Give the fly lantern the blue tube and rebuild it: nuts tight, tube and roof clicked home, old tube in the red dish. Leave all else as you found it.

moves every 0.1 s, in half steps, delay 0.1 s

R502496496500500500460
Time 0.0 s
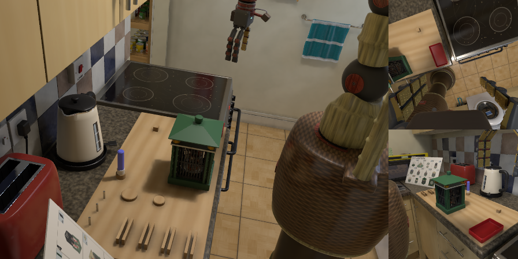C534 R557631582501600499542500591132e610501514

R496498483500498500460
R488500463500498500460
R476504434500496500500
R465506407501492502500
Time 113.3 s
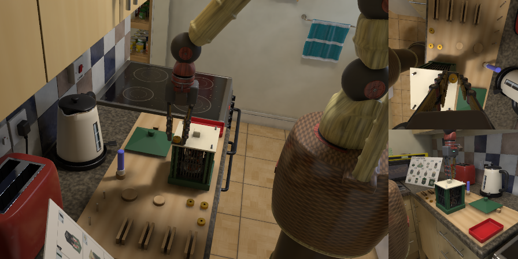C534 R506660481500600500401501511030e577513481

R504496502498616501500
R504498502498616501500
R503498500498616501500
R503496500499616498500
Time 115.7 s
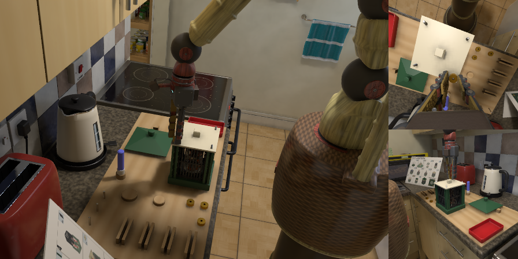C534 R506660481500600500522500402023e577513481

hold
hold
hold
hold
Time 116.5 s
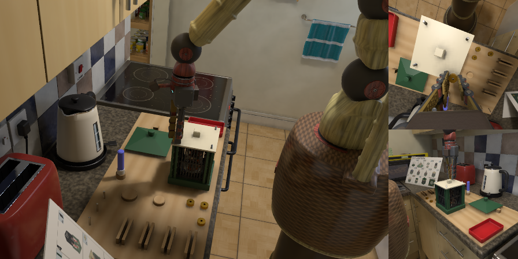C534 R506660481500600500524500403022e577513481

R504496502500386500500
R504496502500384500500
R503496503501384502500
R503496503501384502500
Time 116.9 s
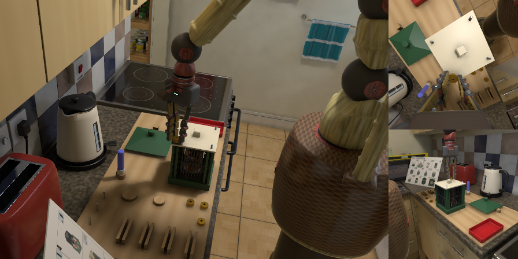C534 R506660481500600500587500450022e578513481

R503496503501384502500
R503496503501384502500
R501496502501384502500
R501496502501384502500
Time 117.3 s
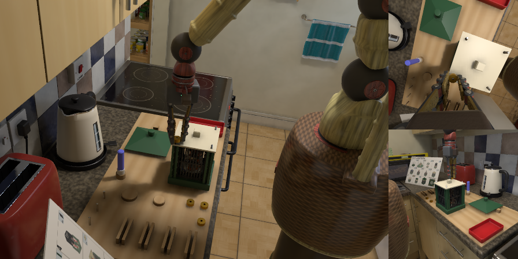C534 R506660481501600499595500530022e577513481

R501496502501384502500
R501496502501384502500
R501496502501384502500
R501496502501384502500
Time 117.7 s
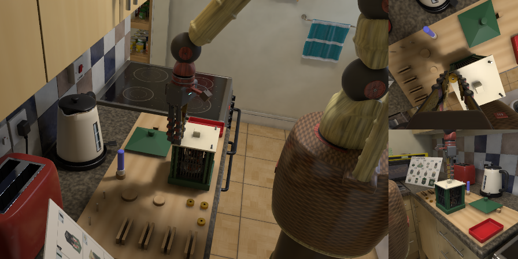C534 R507660481501600500541500591022e577513481

R500496500501384502500
R502496499500384503500
R502496499500384503500
R502496499501386502500
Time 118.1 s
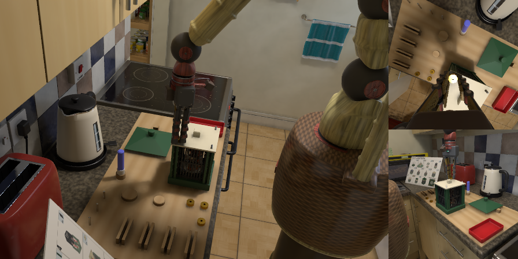C534 R506660481500600500460500592022e577513481

R502496499501386502500
R502496499501384502500
R504496499501384502500
R504496499501384502500
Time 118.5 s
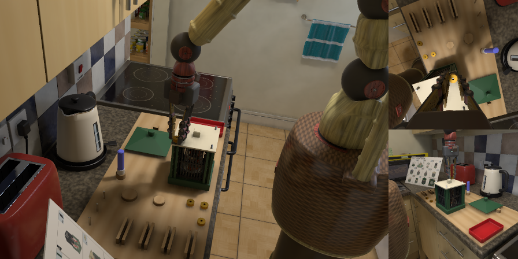C534 R506660481501600500405501533022e577513481

R504496499501384502500
R504496499501384502500
R504496499500386503500
R506496501498386501500
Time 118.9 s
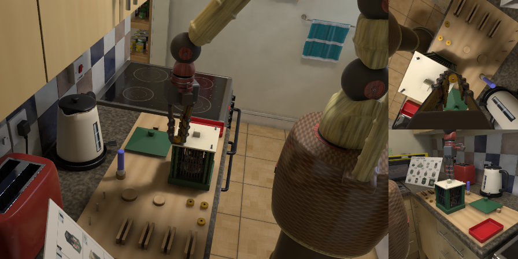C534 R506660481500600500412501452022e577513481

R506496501500384500500
R506496501500390500510
R506496501500428500508
R504496502500470500500
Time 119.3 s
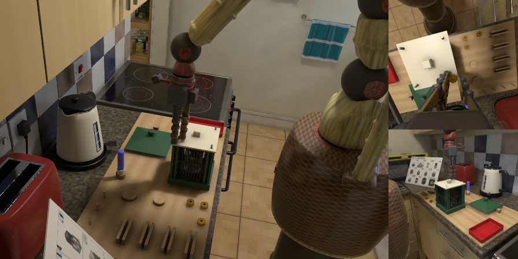C534 R506660481500600500472500404022e578513481

R504496502500492500500
R501496502500506500500
R503498500498544501500
R503498500498586501500
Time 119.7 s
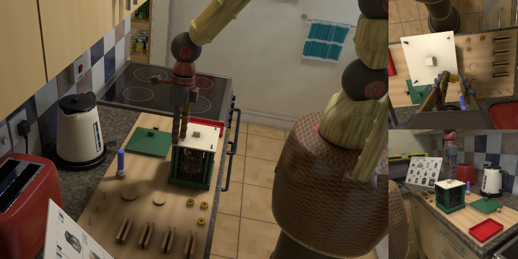C534 R506660481500600500473500404030e578513481

R504496502500608500500
R504496502500614500500
R503496500500614500500
R503496500498614501500
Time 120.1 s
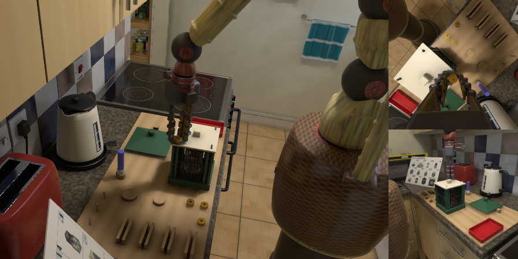C534 R506660481500600500414500449030e578513481

R501496502498612501500
R504498502497612500500
R504498502499614498500
R504496502499614498500
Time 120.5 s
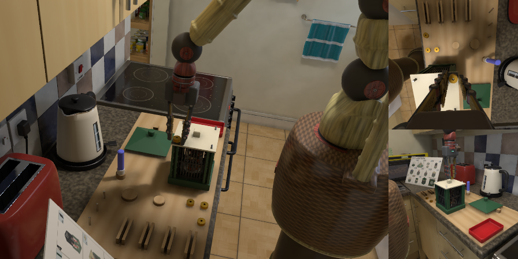C534 R506660481500600500404500527030e578513481

R503496500500612500500
R503496500500612500500
R503496500500614500500
R503496500498606501482
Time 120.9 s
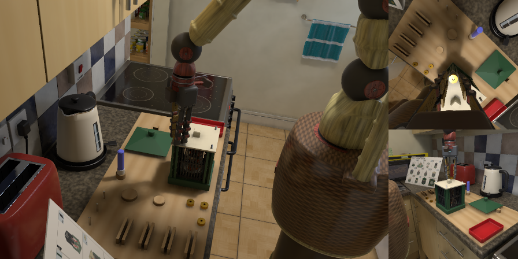C534 R506660481500600500454500589030e578513481

R504496502498570501500
R504498502500532500500
hold
R503496500500494500500
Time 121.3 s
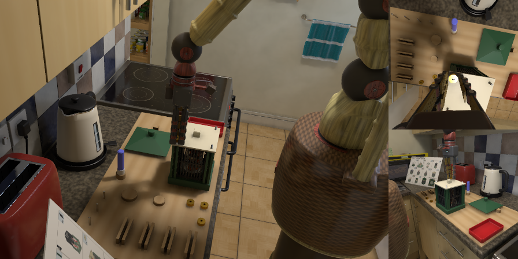C534 R506660481500600500495500600030e578513481

R503496500500454500500
R503496500500412500500
R503496500500390500500
R503496500500386500500
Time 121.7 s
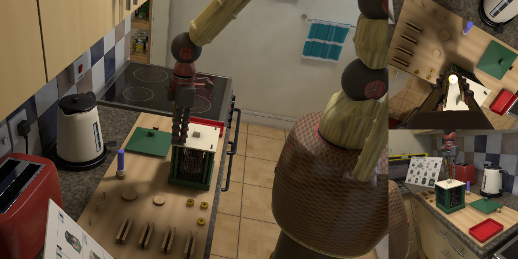C534 R506660481500600500456500590022e578513481

R503496500500386500500
R503496500500386500500
R503496500501386502500
R504496502501386502500
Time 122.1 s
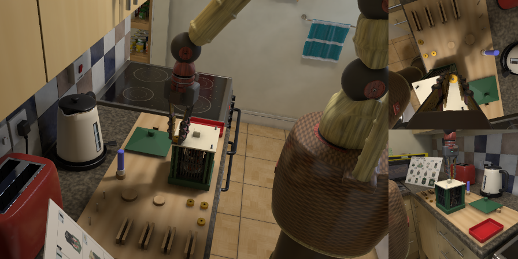C534 R506660481500600500404500529022e578513481

R504496502501386502500
R504496502501386502500
R504496502501386502500
R503496500500386500500
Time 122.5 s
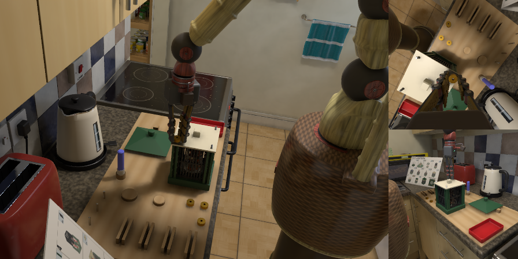C534 R506660481500600500414500449022e578513481

R503496500500386500500
R503494500500392500500
R504492502501430502500
R504488502
